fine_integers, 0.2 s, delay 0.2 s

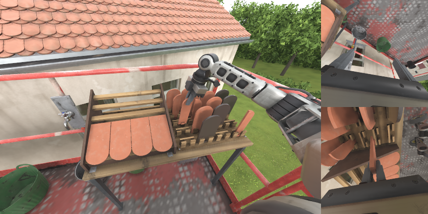R 504 -324 273, 16 18 -97, -98 17 -14, 10. L 365 425 401, 29 25 -93, -36 92 14, 110. Base. Head -21 37. Camera 121 -31 591, 74 -28 -61, -35 -94 0
50388,-32420,27349,-18843,21973,463,977,36545,42496,40142,-4752,27531,2808,11000,0,0,0,-3585,6508

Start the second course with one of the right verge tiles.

49653,-29871,31350,-17704,20484,-2653,0,36523,42500,40149,-4752,27528,2805,11000,-8,-1,1,-3576,6505
